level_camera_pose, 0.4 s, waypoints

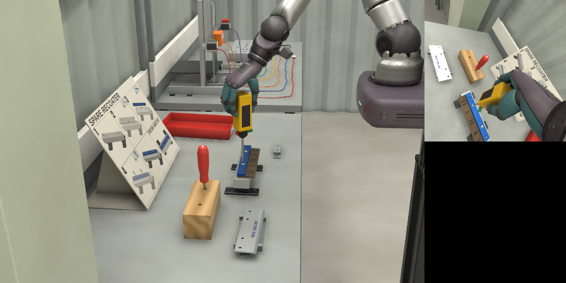R 68 506 1408, 1 100 2, -90 2 -44, 36, tips 15 20 124, 21 71 125, 5 72 125, -12 68 121, -28 67 109. Base. Camera 752, -1 39 92, 100 3 0
R517627602501600502410502456036t500500500i500500500m500500500r500500500l500500500 B500500500

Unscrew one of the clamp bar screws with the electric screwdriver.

R517629603502600502410502456021t503530491i499483495m500491498r500496499
